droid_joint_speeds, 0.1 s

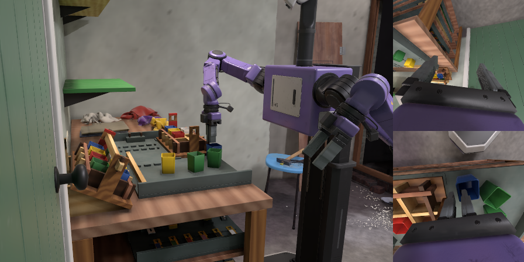R joints 128 57 44 135 -62 -78 84, 361 -196 102, -1 3 -100, -10 99 3, 18. L joints 145 138 67 134 -52 -120 20, 340 446 210, 52 -24 -82, 42 91 0, 94. Torso joints 730. Base. Camera 920 1124 470, -34 -91 -23, -94 35 1

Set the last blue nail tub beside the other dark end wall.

[-0.14, -0.04, -0.09, -0.01, -0.30, 0.20, 0.03, 0.81, 0.00, 0.00, 0.00, 0.00, 0.00, 0.00, 0.00, 0.00, 0.001, 0.000, 0.000, 0.00]
